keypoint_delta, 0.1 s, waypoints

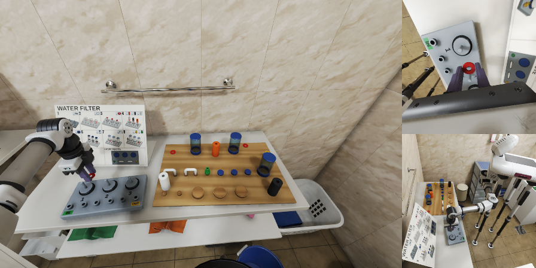R -436 505 369, 1 100 0, -12 1 99, 28. Base. Head 20 39. Camera 1433, 0 63 78, 100 0 0

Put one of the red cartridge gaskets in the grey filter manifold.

R472507487499500508501500492 B500500500
